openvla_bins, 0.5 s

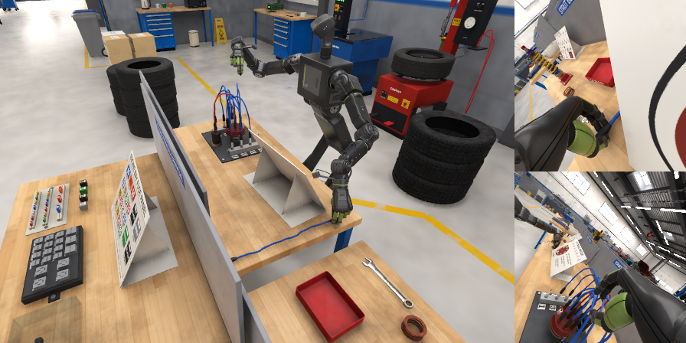R -100 -586 1652, 1 99 15, 2 15 -99, 26, tips 15 26 124, 24 67 125, 6 68 125, -10 41 66, -21 39 59. L 327 200 1183, 0 80 60, 1 -60 80, 12, tips 15 -33 124, 24 -61 126, 7 -58 125, -10 -41 58, -21 -40 52. Base. Camera 1708, 0 -81 -59

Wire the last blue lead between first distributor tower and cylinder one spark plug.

128 128 128 128 128 128 69 128 128 128 128 128 128 128 128 128 128 128 128 128 128 128 155 119 141 128 128 128 0 128 128 128 128 128 128 128 128 128 127 127 127 128 128 128 128 128 128
